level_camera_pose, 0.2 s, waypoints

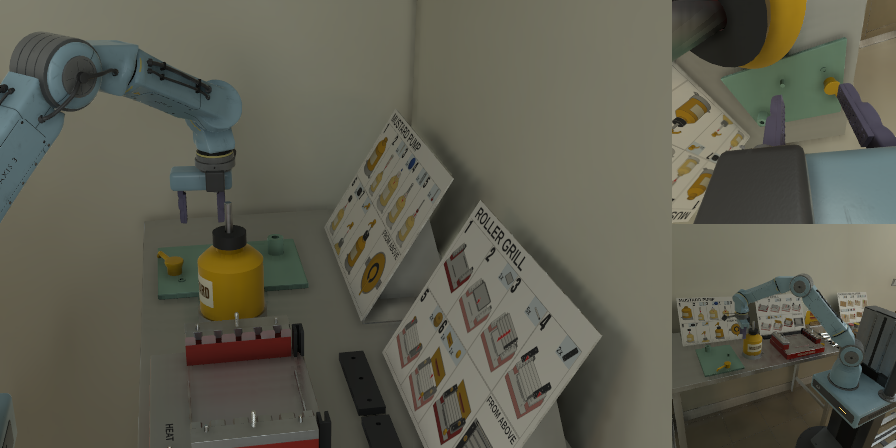R -205 614 1468, 0 100 0, -100 0 -10, 53. Base. Camera 784, 0 39 92, 100 -1 0
R449654617500600500400500490053 B500500500

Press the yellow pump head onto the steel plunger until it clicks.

R442661625500600500400500490050
